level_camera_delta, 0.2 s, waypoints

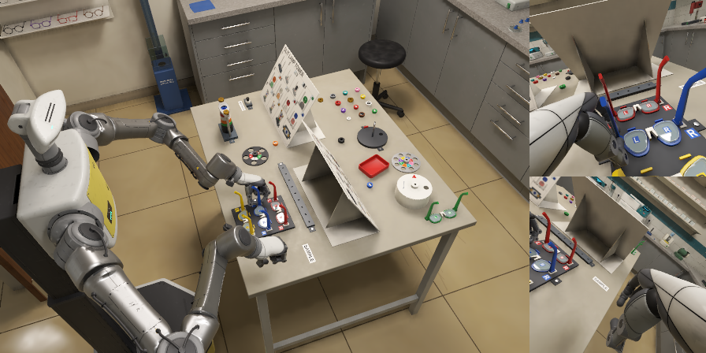R -52 1149 676, 0 100 0, 91 0 42, 12, tips 16 31 122, 18 71 123, 7 46 80, -11 43 71. L -103 1271 1008, 15 93 -35, -92 0 -39, 2, tips 18 -37 121, 19 -62 122, 7 -48 68, -12 -46 60. Base. Camera 1298, -5 74 67, 100 7 0

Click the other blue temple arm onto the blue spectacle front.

R500500500500500500501t500501500i500499499m500500500r500500500 L499498500500500500507t499507500i499492500m500501503r500501503 B500499501
